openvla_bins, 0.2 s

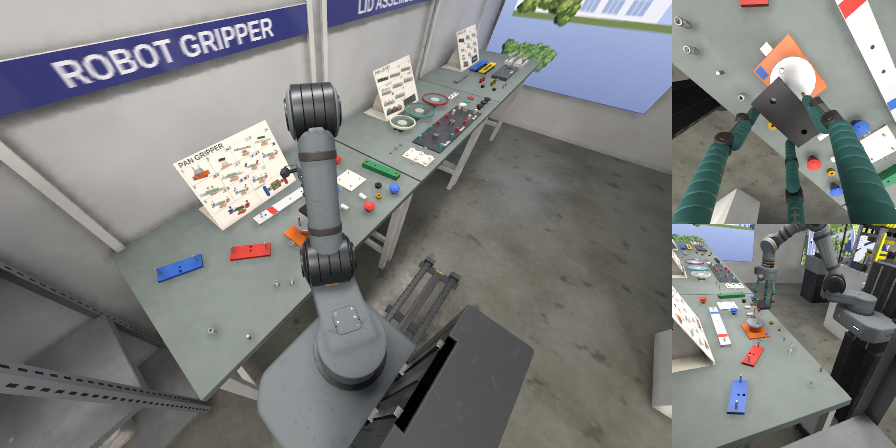R -71 -65 877, 0 64 77, -76 -50 42, 76. Base. Camera 792, 0 -64 -77

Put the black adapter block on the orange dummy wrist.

108 128 133 128 129 129 129 128 128 128
